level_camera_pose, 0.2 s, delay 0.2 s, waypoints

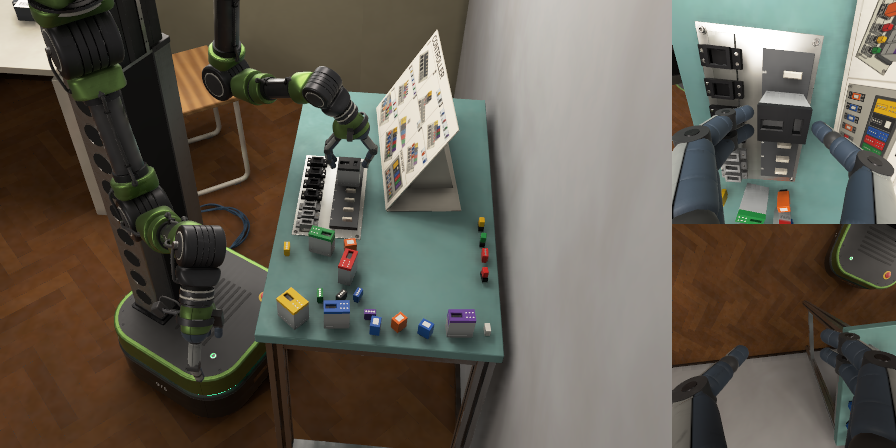R -237 1150 746, 0 100 0, 14 0 99, 79, tips 0 -49 146, 12 48 147, -12 48 147. L 44 1223 1364, -1 100 0, 100 1 -9, 64, tips 0 40 145, 12 -41 147, -12 -41 147. Base. Camera 1303, 0 73 68, 100 -1 0
R441788436500600500514500599079t500500500i500500500m500500500 L511806591499600500600501491064t500500500i500500500m500500500 B500500500

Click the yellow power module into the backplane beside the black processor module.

R441788436500600500514500599080t500499500i500501500m500501500 L509797585499600500600501491079t500509501i500494500m500494500
